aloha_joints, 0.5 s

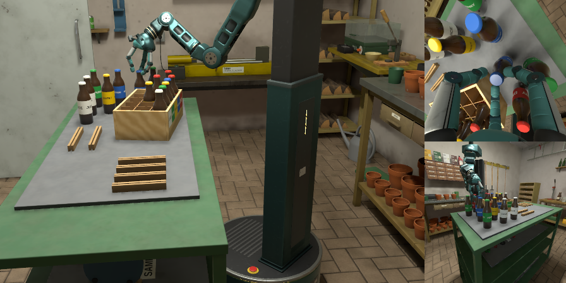R joints -19 25 105 38 -84 146, 512 257 1040, 12 27 -95, -39 -87 -30, 35, tips 0 -25 152, 23 13 152, -22 13 152. Torso joints 761. Base. Camera -983 1428 1422, 63 -69 -36, -74 -67 -1
[-0.339, 0.432, 1.827, 0.661, -1.463, 2.546, 0.24, 0.000, -0.025, 0.152, 0.023, 0.013, 0.152, -0.022, 0.013, 0.152, 0.761, 0.000, 0.000, 0.000]

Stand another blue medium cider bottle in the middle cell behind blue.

[-0.338, 0.426, 1.827, 0.662, -1.457, 2.540, 0.04, 0.000, 0.005, 0.137, -0.013, -0.008, 0.128, 0.014, -0.008, 0.128, 0.761, 0.000, 0.000, 0.000]
